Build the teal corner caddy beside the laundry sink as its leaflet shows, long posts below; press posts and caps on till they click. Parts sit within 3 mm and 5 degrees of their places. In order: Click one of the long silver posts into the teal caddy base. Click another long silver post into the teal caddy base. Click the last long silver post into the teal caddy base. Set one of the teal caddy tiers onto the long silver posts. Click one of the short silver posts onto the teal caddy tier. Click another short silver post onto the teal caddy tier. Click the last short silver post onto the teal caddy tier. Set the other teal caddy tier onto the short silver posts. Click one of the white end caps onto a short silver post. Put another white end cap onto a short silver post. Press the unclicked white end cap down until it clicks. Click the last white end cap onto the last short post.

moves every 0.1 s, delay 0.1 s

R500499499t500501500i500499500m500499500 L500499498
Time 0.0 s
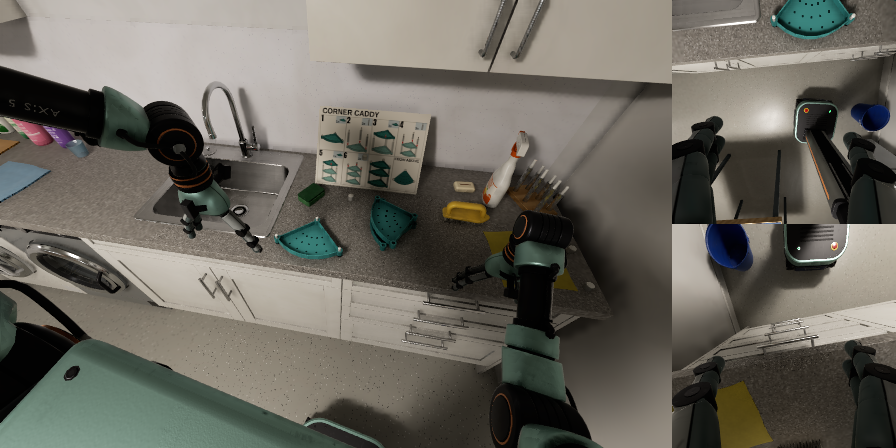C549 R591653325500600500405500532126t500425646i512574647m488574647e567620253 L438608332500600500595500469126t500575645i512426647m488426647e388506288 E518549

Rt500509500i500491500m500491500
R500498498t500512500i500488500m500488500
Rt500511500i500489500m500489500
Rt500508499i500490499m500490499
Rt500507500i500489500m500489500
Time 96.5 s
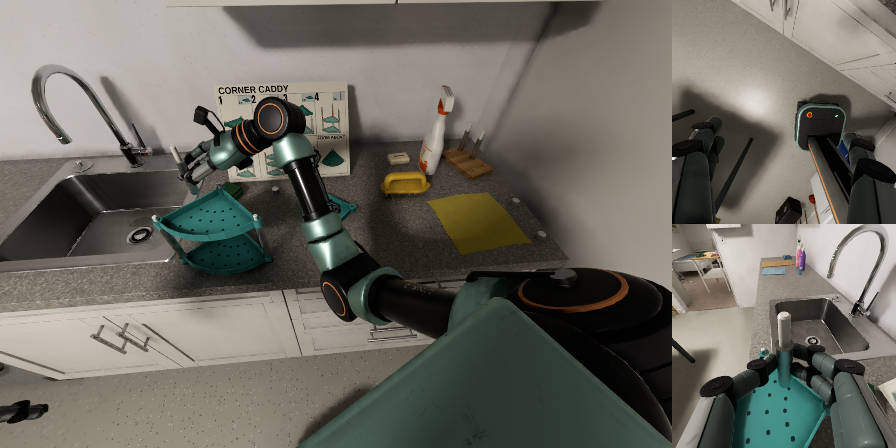C548 R418583356411546497496499600010t500486645i512514646m488513646e503606306 L378608250500600500585500553126t500575645i512426647m488426647e380506183 E468548

hold
hold
hold
hold
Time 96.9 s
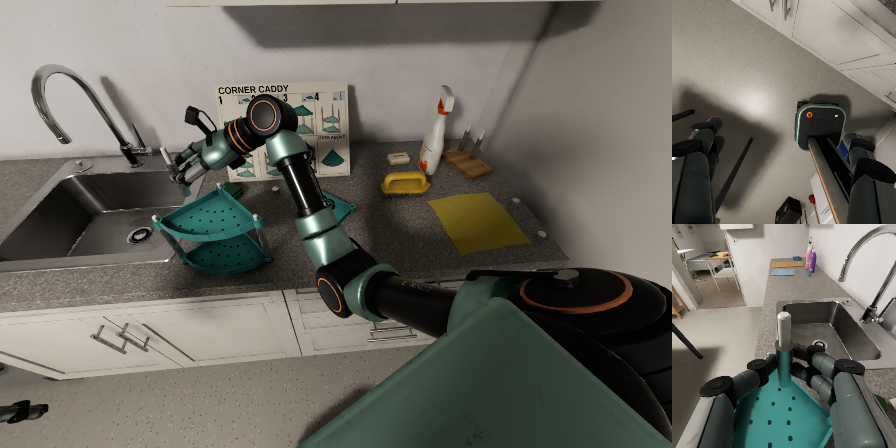C548 R417583356411546495494499600010t500486645i512514646m488513646e503605306 L378608250500600500585500553126t500575645i512426647m488426647e380506183 E468548

hold
R502500501
hold
hold
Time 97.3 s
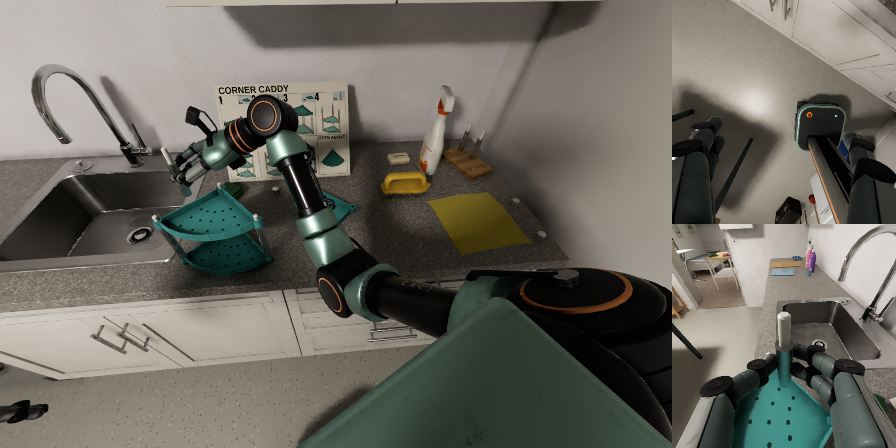C548 R417583356411546496495499600010t500486645i512514646m488513646e503605306 L378608250500600500585500553126t500575645i512426647m488426647e380506183 E468548

hold
R487499493500492501500
R473500486499485501500
R468501485499482501500
R471502486500482501500t500525487
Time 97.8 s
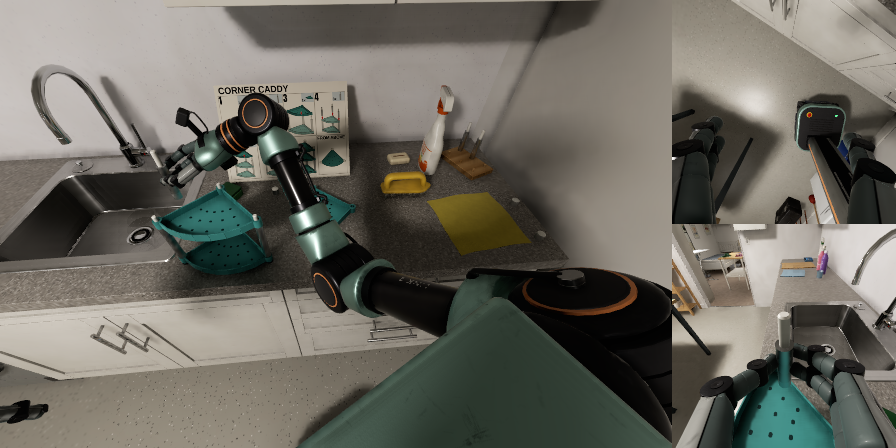C548 R411583353412545485483500599010t500486645i512514646m488513646e499601308 L378608250500600500585500553126t500575645i512426647m488426647e379506183 E468548

R477503488500483500500
R484504491500485500500
R492508495500490501500
R498512498500495501500
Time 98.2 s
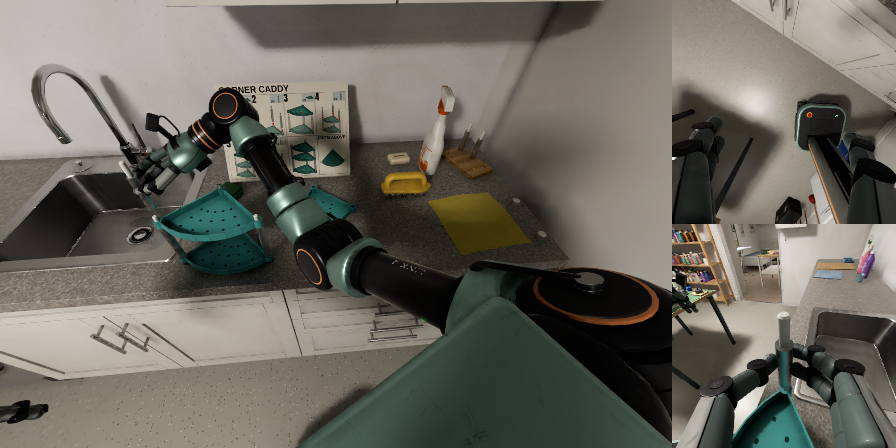C548 R399585347419545461457500590010t500486645i512514646m488513646e494588313 L378608250500600500585500553126t500575645i512426647m488426647e380506183 E468548

R501508500500498500500
R502502500
hold
hold
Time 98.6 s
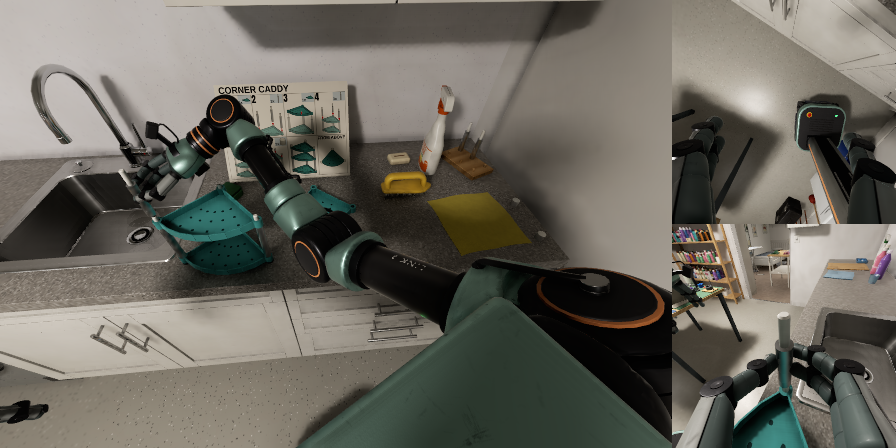C548 R399589347420544459454500589010t500486645i512514646m488513646e494588313 L378608250500600500585500553126t500575645i512426647m488426647e380506183 E468548

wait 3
R502498499
hold
hold
R502499499
hold
R502500499
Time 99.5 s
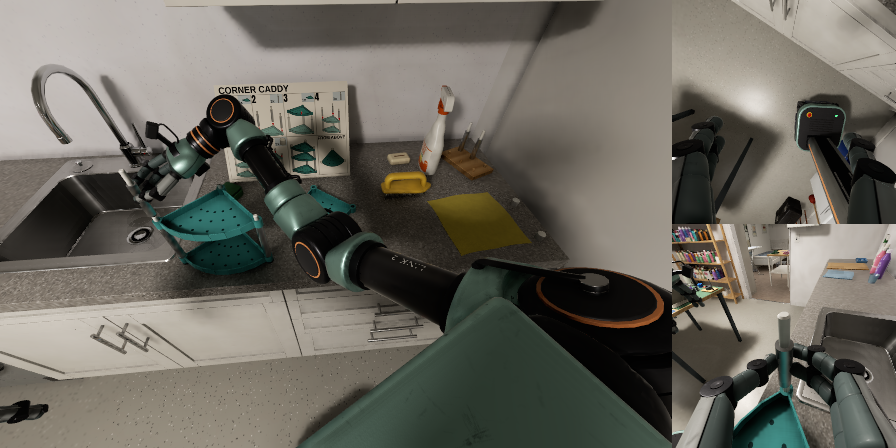C548 R399589347420544459454500589010t500486645i512514646m488513646e494588313 L378608250500600500585500553126t500575645i512426647m488426647e380506183 E468548

R503500499503500501500
R503502499
R502503499502500501500
R502504499
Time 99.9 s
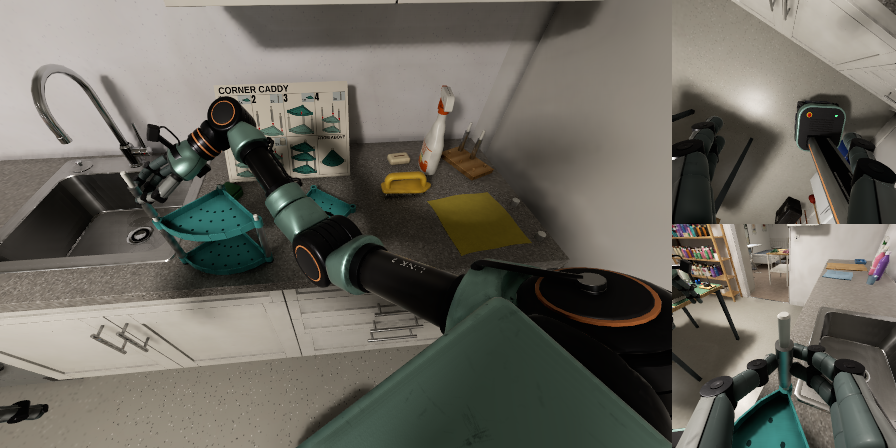C548 R399590347420545460454497589010t500486645i512514646m488513646e494590312 L378608250500600500585500553126t500575645i512426647m488426647e380506183 E468548

R502504499500500500500
R502504499
R502505499
R501505500m500478489
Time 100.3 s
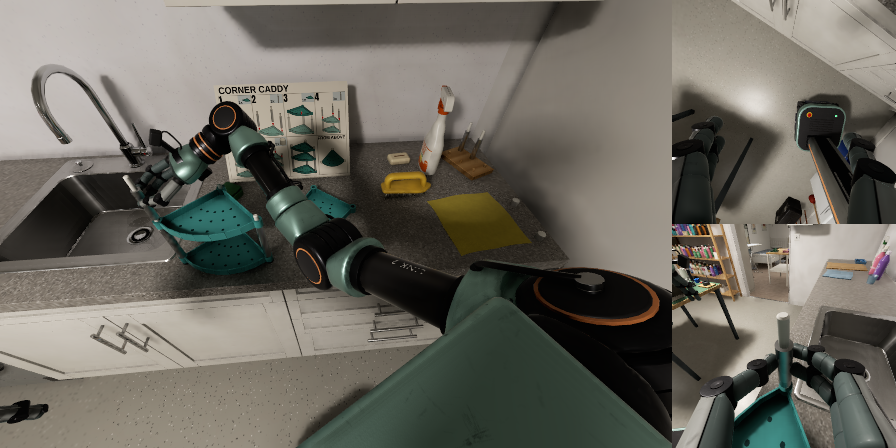C548 R399592347420545460454497589010t500486645i512514646m488513646e494591312 L378608250500600500585500553126t500575645i512426647m488426647e380506183 E468548

R501504500
R502504499
R503505499
R502507500
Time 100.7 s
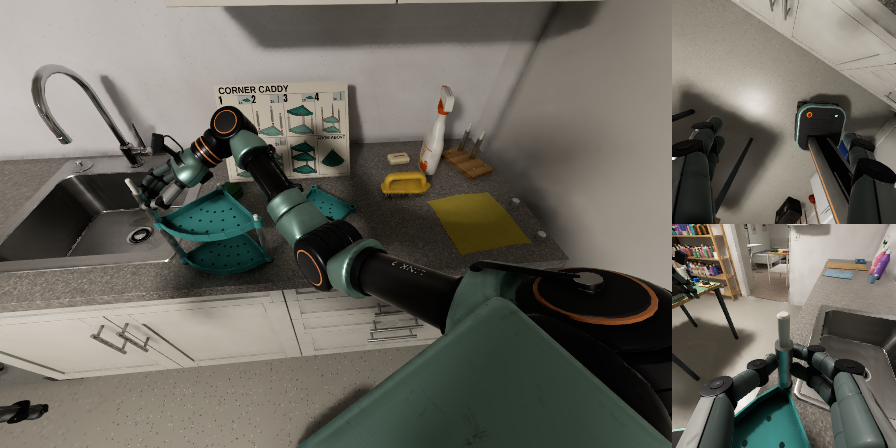C548 R399594347420545460454496589010t500486645i512514646m488513646e494591312 L378608250500600500585500553126t500575645i512426647m488426647e380506183 E468548

R501509500
R502511500
R502514500
R502515500
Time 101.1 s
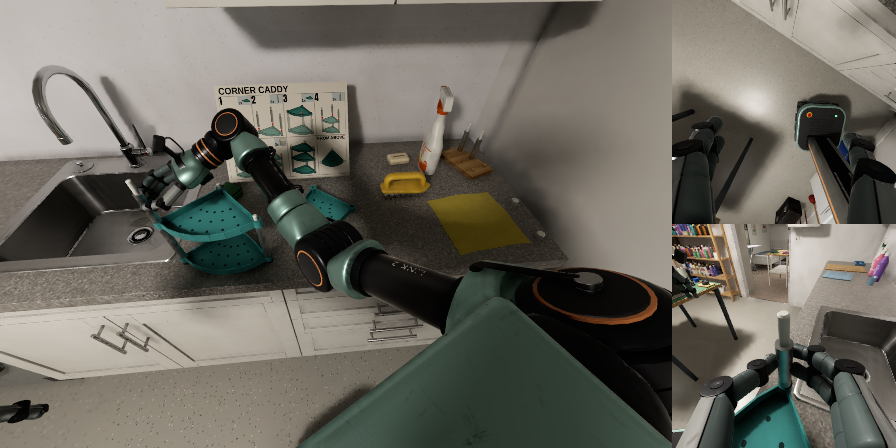C548 R399594347419544461454495589010t500486645i512514646m488513646e494592312 L378608250500600500585500553126t500575645i512426647m488426647e379506184 E468548

R501500501500500500500t500527485i500478490m500480490
R501500501499500498500
hold
hold
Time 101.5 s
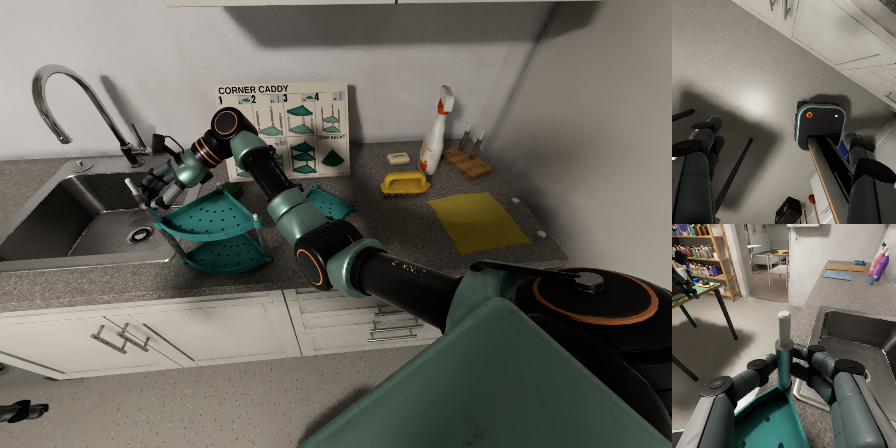C548 R399594347420544460454496589010t500486645i512514646m488513646e495591312 L378608250500600500585500553126t500575645i512426647m488426647e380506183 E468548

hold
hold
R502500499t500524488i500480492m500481492
R503499500t500511495i500491497m500491497
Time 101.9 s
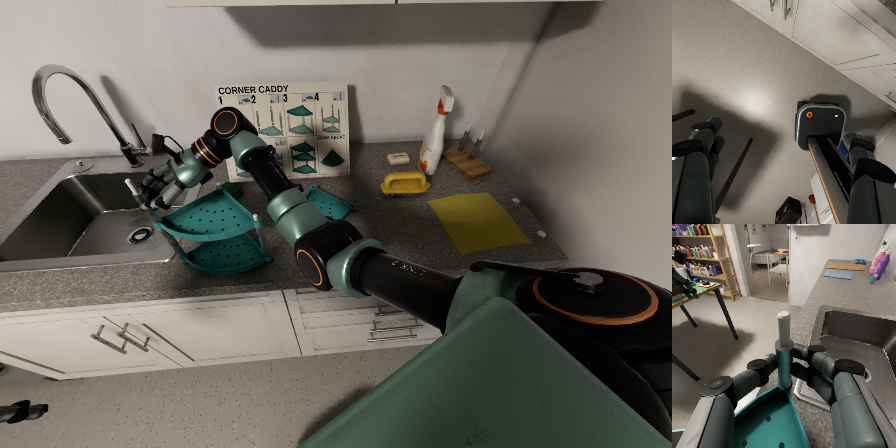C548 R399594347420544460454497589010t500486645i512514646m488513646e494591312 L378608250500600500585500553126t500575645i512426647m488426647e380506183 E468548

Rt500499500i500501500m500501500
R502499499t500498500i500502500m500502500
Rt500497500i500503500m500503500
Rt500497500i500503500m500503500
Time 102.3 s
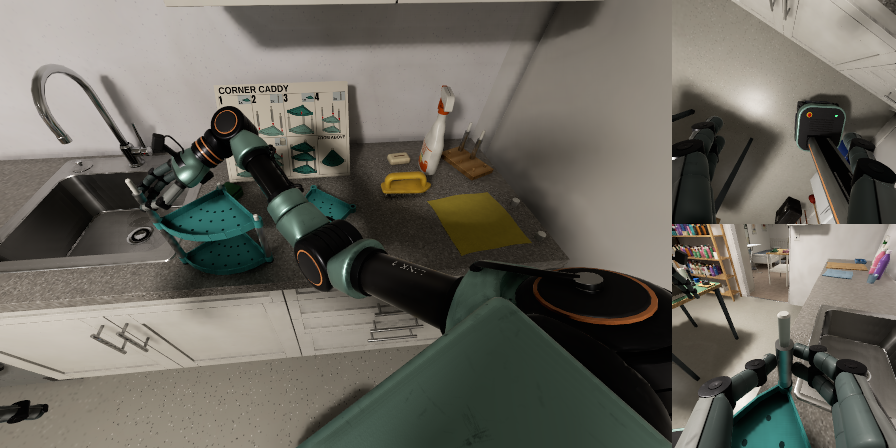C548 R399594347420545460454497589015t500484645i512517647m488516646e495591311 L378608250500600500585500553126t500575645i512426647m488426647e380506183 E468548

Rt500494500i500506500m500506500
Rt500494500m500506500
hold
R503498500
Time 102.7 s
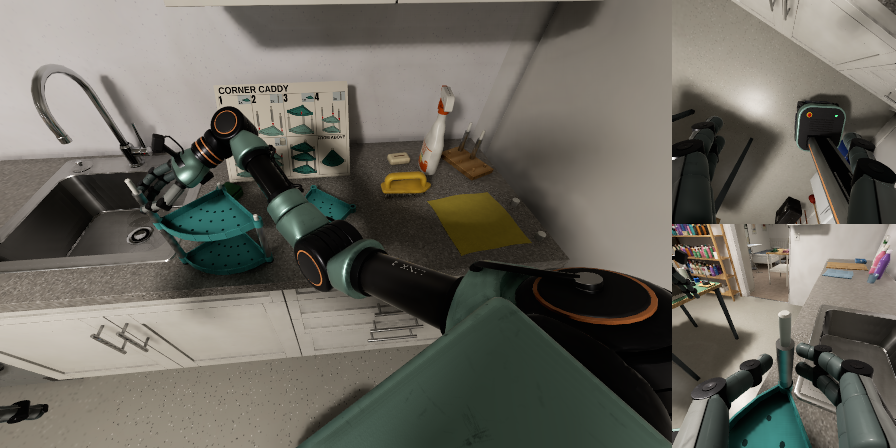C548 R399594347420545460454497589027t500478645i512522647m488522646e495591311 L378608250500600500585500553126t500575645i512426647m488426647e380506183 E468548

R510494503
R519489508
R528488512500504500500
R534489514500508499500
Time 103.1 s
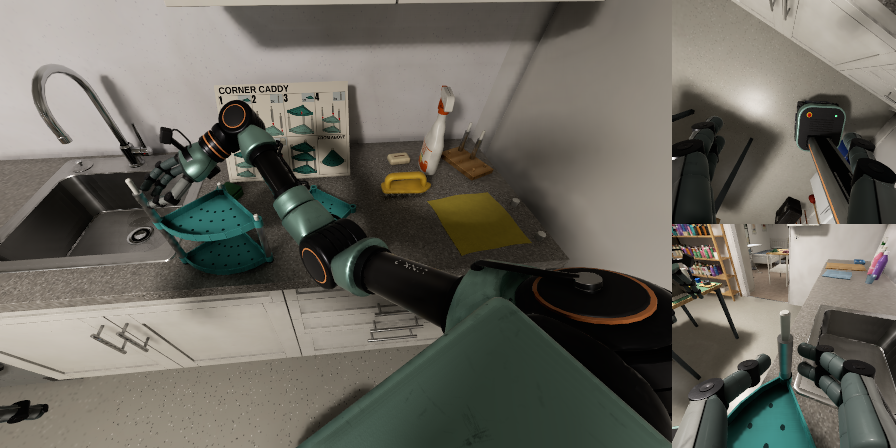C548 R405591350419545461455497589028t500477645i512523647m488522646e497592313 L378608250500600500585500553126t500575645i512426647m488426647e380506183 E468548

R539495515499512499500
R542501517499515500500
R543506517499517500500
R542508516499516500500
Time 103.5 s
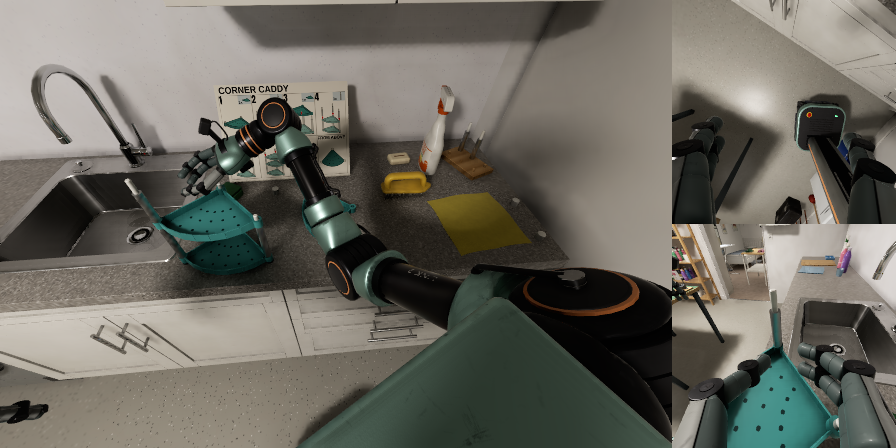C548 R421590357414545478474498597028t500477645i512523647m488522646e507602313 L378608250500600500585500553126t500575645i512426647m488426647e380506183 E468548

R542509516499516500500
R541509517499517500500
R540509517499517500500
R540508517499516499500
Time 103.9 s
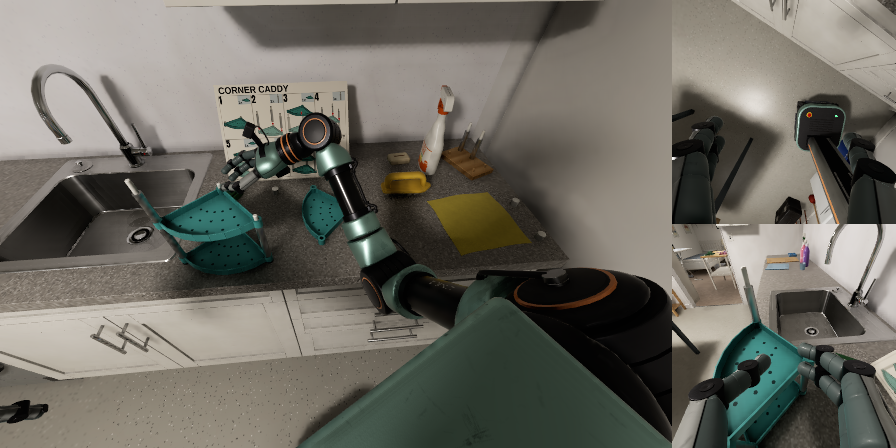C548 R439594365411546500500499600028t500477645i512523647m488522646e523613311 L378608250500600500585500553126t500575645i512426647m488426647e379506183 E468548

R540508517499516499500
R541508517499517500500
R537506516499516500500
R534506514499514500500
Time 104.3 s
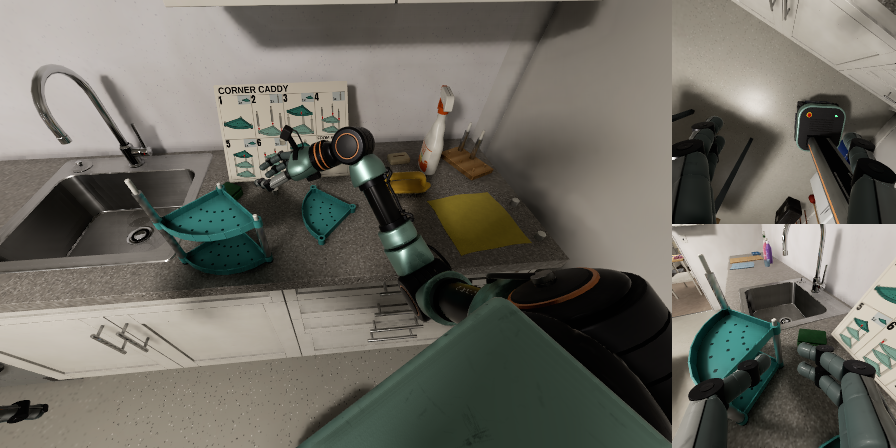C548 R456598373414547521525501597028t500477645i512523647m488522646e542617309 L378608250500600500585500553126t500575645i512426647m488426647e379506183 E468548

R527505511499511500500
R520503508500508500500
R512501505
R504500501500501500500
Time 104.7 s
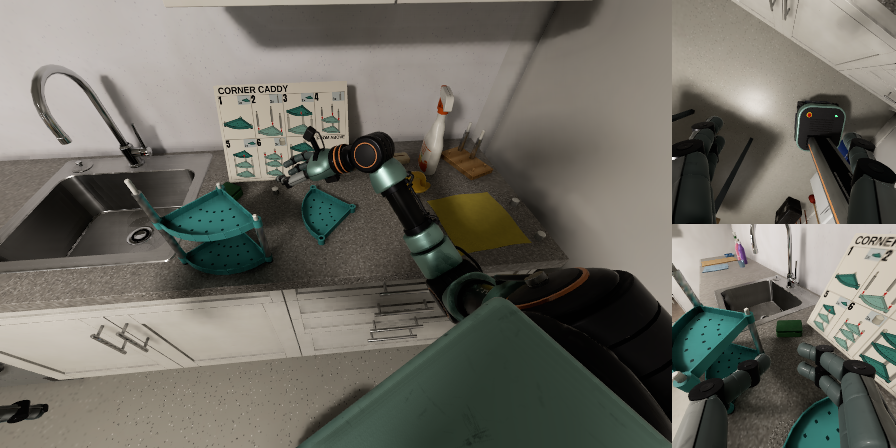C548 R467600379418547533539502592028t500477645i512523647m488522646e557617308 L378608250500600500585500553126t500575645i512426647m488426647e379506183 E468548

hold
hold
hold
hold
B502497498
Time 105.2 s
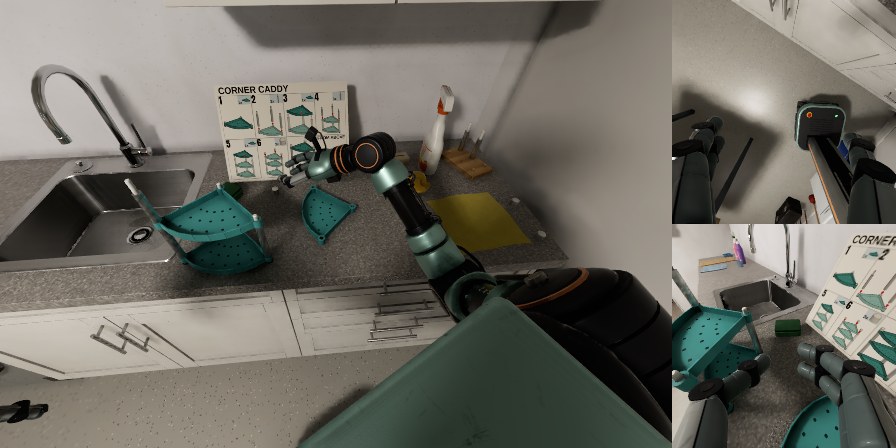C548 R467600379418547534539502592028t500477645i512523647m488522646e557617308 L378608250500600500585500553126t500575645i512426647m488426647e379506183 E468548

B507487492
B514473483
B520462477
B522457474
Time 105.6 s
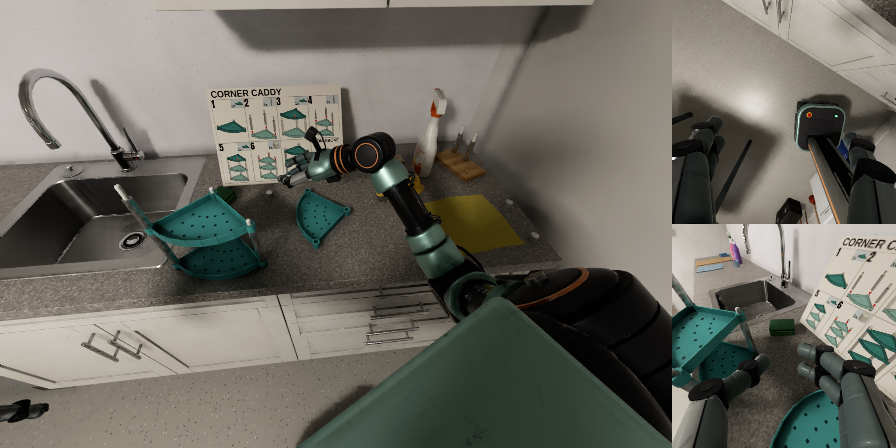C548 R467599380419547534539501592028t500477645i512523647m488522646e559617311 L379609251501600501585499553126t500575645i512426647m488426647e381506186 E468548

B520461476
B516470481
B508485491
hold
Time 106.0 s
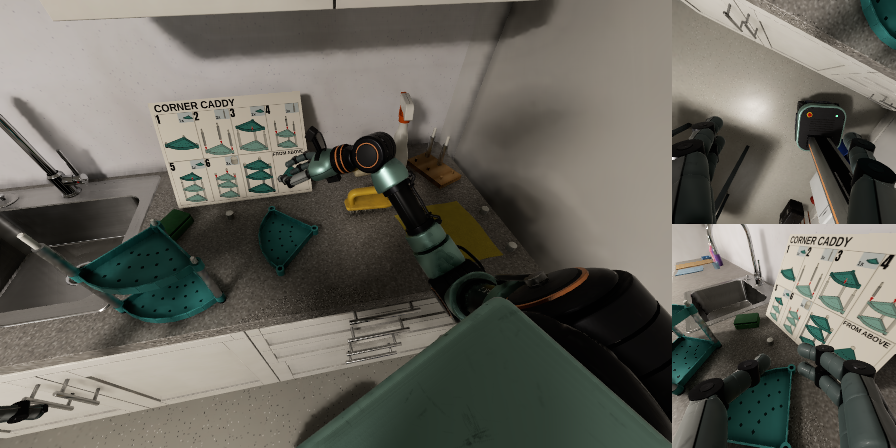C549 R466601378418547533539503592029t500477645i512523647m488522646e555616305 L377608249500600499585501553126t500575645i512426647m488426647e377506180 E468548

R495495492501501499500
hold
R502501503
hold
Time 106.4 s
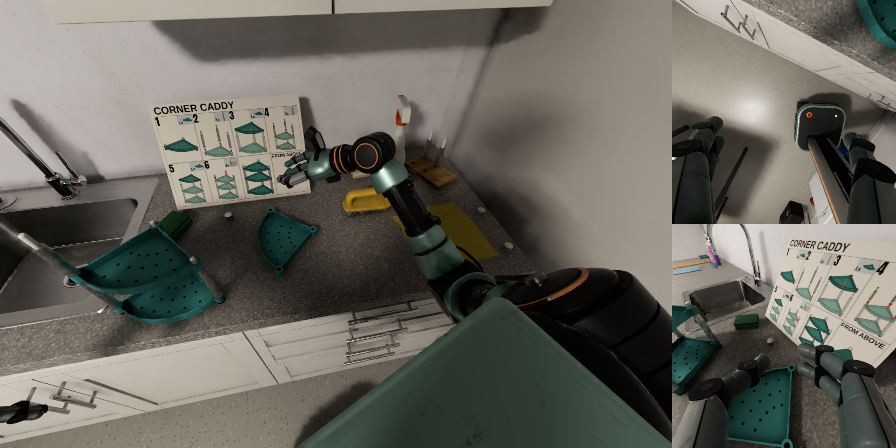C548 R467599379419547535540501592029t500477645i512523647m488522646e558617310 L378609250500600500585500553126t500575645i512426647m488426647e380506185 E468548

hold
hold
hold
hold
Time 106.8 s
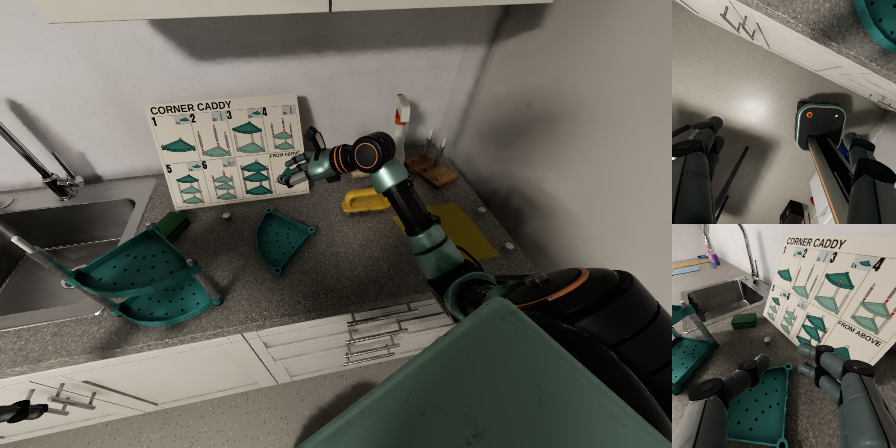C548 R467600379419547534540502592029t500477645i512523647m488522646e557617308 L378608250500600499585500553126t500575645i512426647m488426647e379506183 E468548

R507500502500504500500
R515501506501509499500
R522502508502512498500
R526502508502515497500
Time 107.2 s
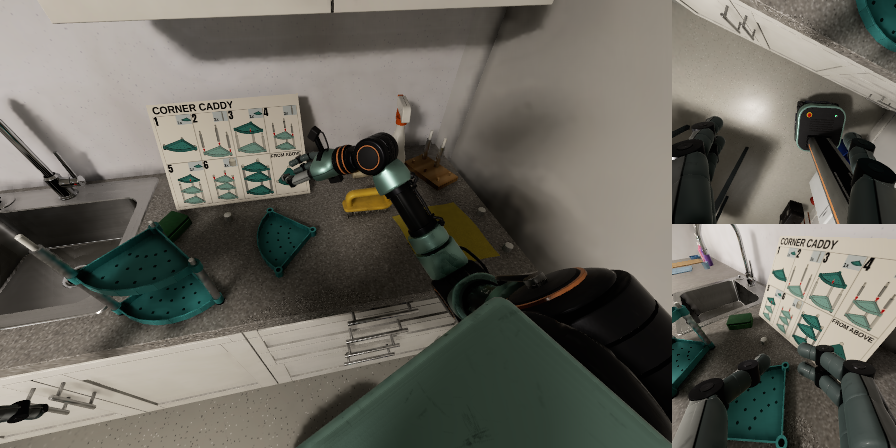C548 R471600380423548542547500588029t500477645i512523647m488522646e562617307 L378608250500600500585500553126t500575645i512426647m488426647e379506183 E468548

R529501509503517497500
R531502510504517497500
R533503511504517496500
R534503511504517496500
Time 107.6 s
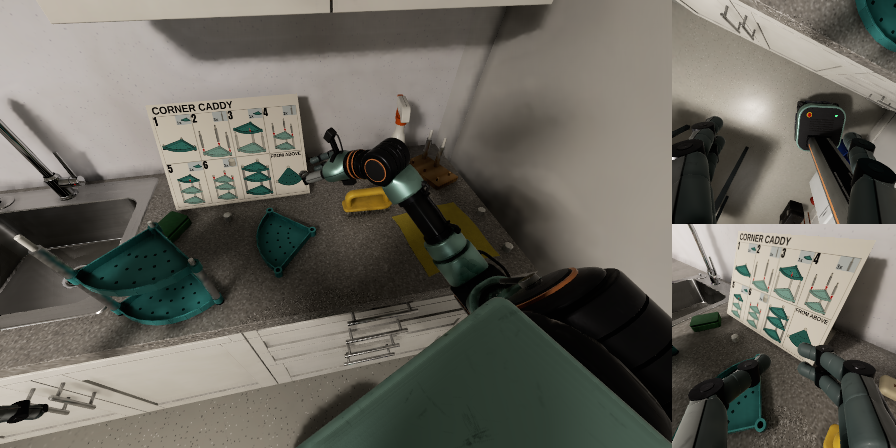C548 R482601385435549559565495576029t500477645i512523647m488522646e569616305 L378608250500600500585500553126t500575645i512426647m488426647e379506183 E468548

R536504511504518496500
R537504510504518496500
R537505510504518496500
R538506510504518497500
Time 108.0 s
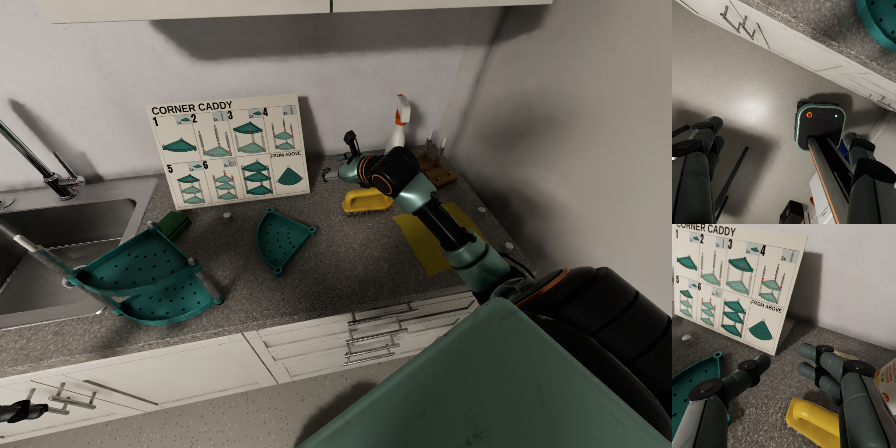C548 R498603390456548576582487556029t500477645i512523647m488523646e578613302 L378608250500600500585500553126t500575645i512426647m488426647e379506183 E468548

R540507509504518497500
R542508509503518497500
R544509508503518498500
R547511508503518498500
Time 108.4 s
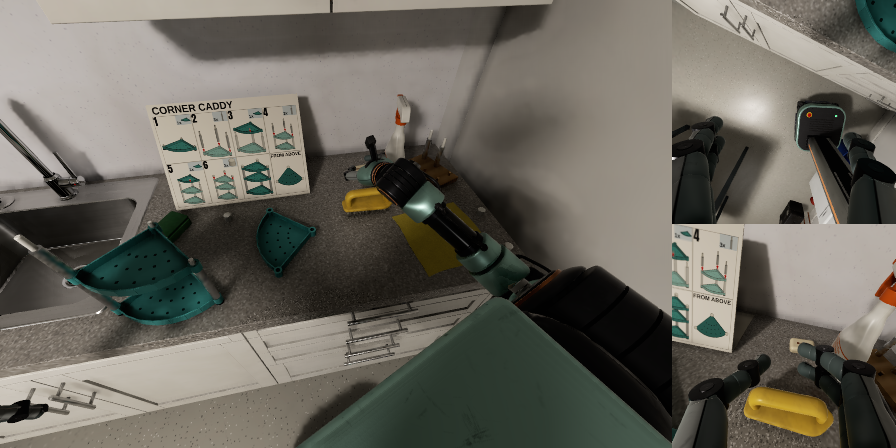C548 R518607396484545588594480528029t500477645i512523647m488523646e588609299 L378608250500600500585500553126t500575645i512426647m488426647e379506183 E468548

R547512508502517499500
R548512509502517500500
R549512509501517500500
R549512511500516501500
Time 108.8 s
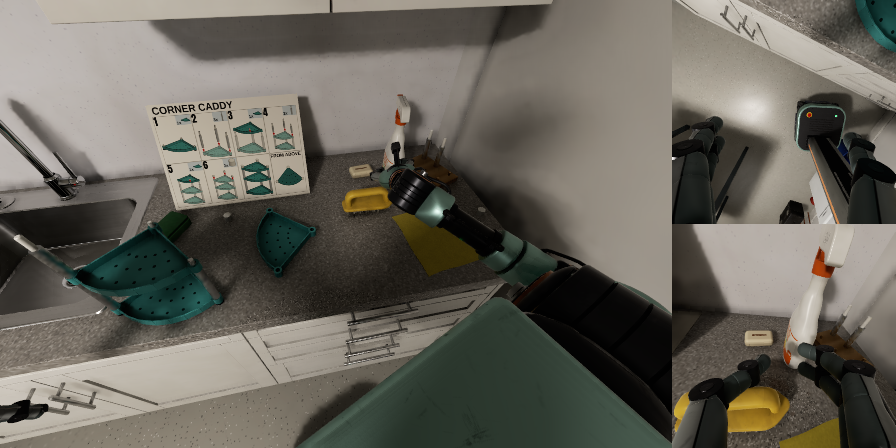C548 R536612399504542591597478505029t500477645i512523647m488523646e595603298 L378608250500600500585500553126t500575645i512426647m488426647e379506183 E468548

R547510514500515503500
R547509517500515505500
R543506523499514507500
R541503530497513508500
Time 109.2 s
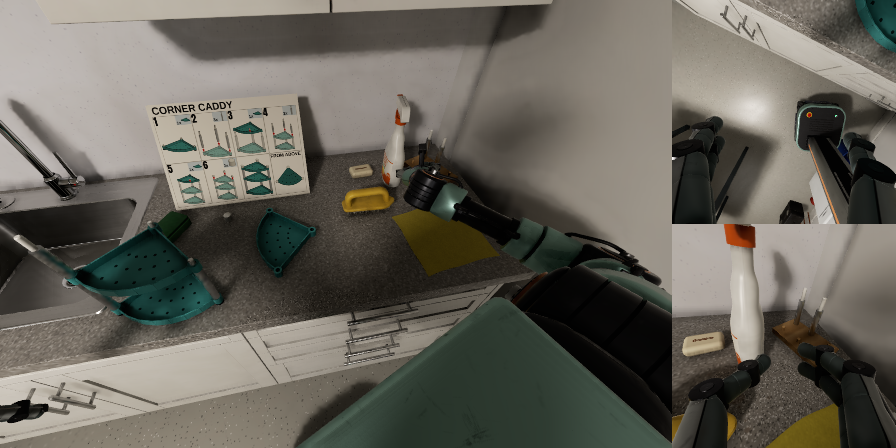C548 R560618407525543587597484480029t500477645i512523647m488523646e602591301 L378608250500600500585500553126t500575645i512426647m488426647e379506183 E468548

R536500536497511509500
R530499539497510510500
R523500538497511509500
R516502534498512507500
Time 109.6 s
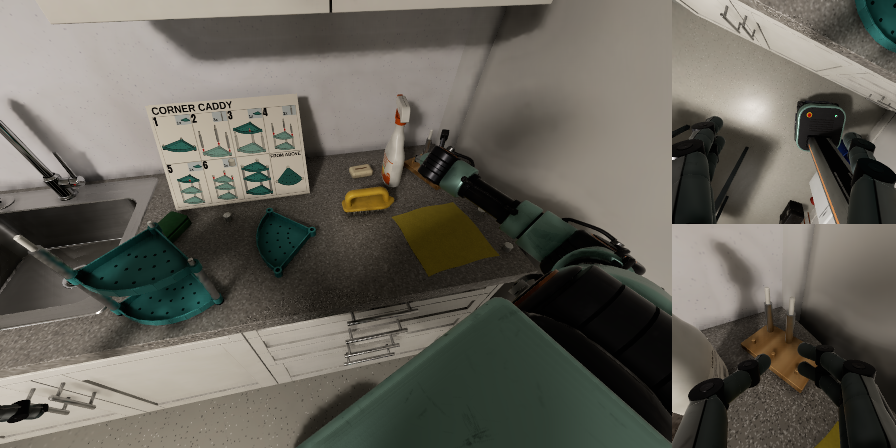C548 R574618421532550580594495466029t500477645i512523647m488523646e597593307 L378608250500600500585500553126t500575645i512426647m488426647e379506183 E468548

R510505525499508504500
R506507516500504501500
R503504507
R500500500500500499500
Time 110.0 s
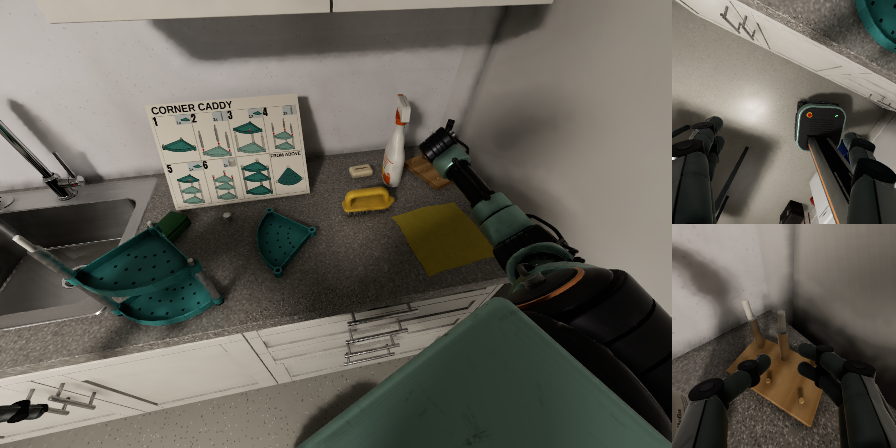C548 R580621433538555574589500454029t500477645i512523647m488523646e583599314 L378608250500600500585500553126t500575645i512426647m488426647e379506183 E468548

hold
hold
hold
hold
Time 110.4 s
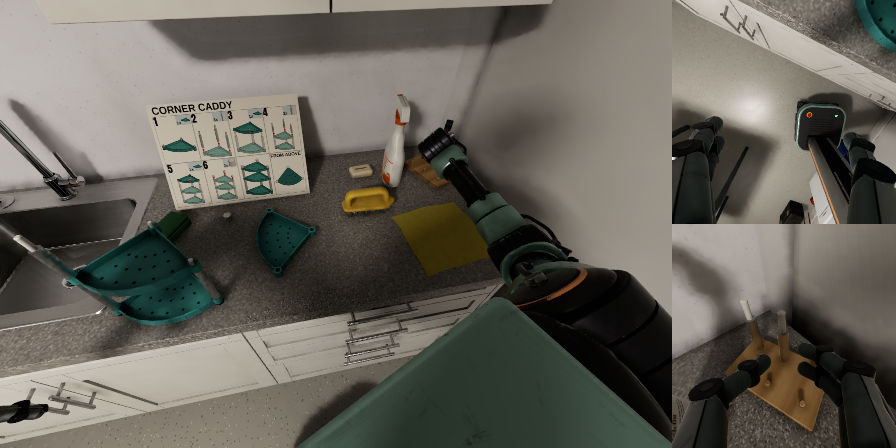C548 R580621434539555574589500454029t500477645i512523647m488523646e582599315 L378608250500600500585500553126t500575645i512426647m488426647e379506183 E468548

hold
R499499499
hold
hold
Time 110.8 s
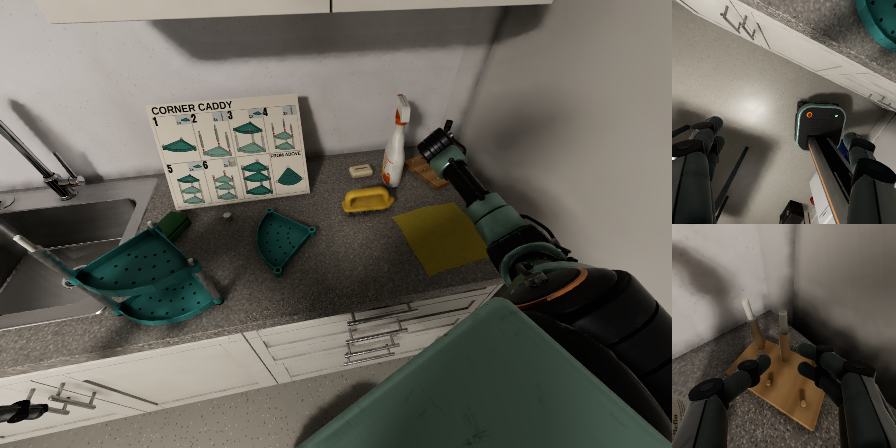C548 R580622434539555574589500454029t500477645i512523647m488523646e582599315 L378608250500600500585500553126t500575645i512426647m488426647e379506183 E468548

hold
R504503504
R508507511
R510510516
R511512518
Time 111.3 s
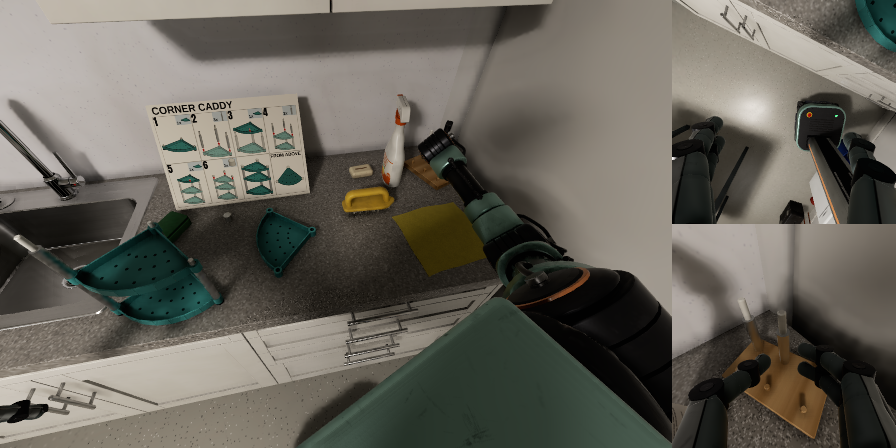C548 R582624438539555574589500454029t500477645i512523647m488523646e578599318 L378608250500600500585500553126t500575645i512426647m488426647e379506183 E468548

R509511515
R507508511
R503503505
hold
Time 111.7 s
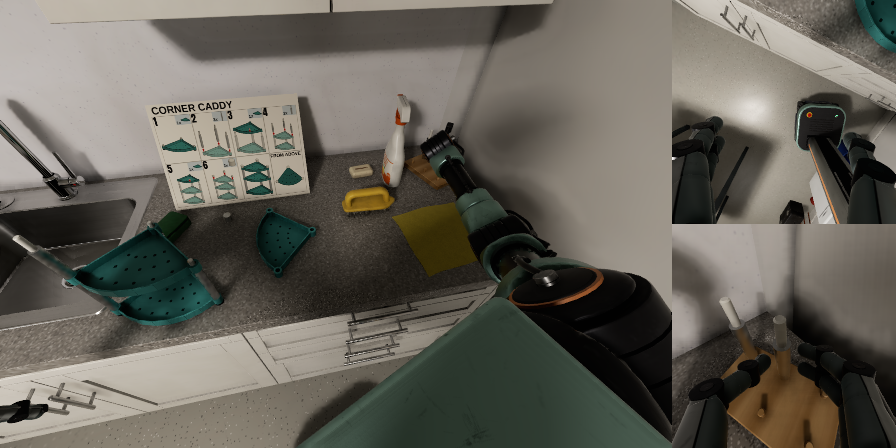C548 R586629443539555574589500454029t500477645i512523647m488523646e573598321 L378608250500600500585500553126t500575645i512426647m488426647e379506183 E468548

hold
hold
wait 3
R501498499
hold
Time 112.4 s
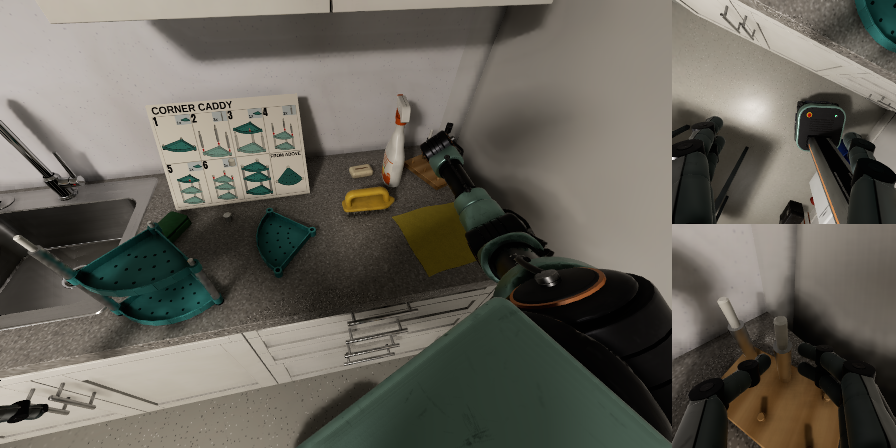C548 R586629444539555574589500454029t500477645i512523647m488523646e573598321 L378608250500600500585500553126t500575645i512426647m488426647e379506183 E468548

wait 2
Rt500504501i500494500m500496501
hold
Rm500495500
Rt500505500i500494500m500494500
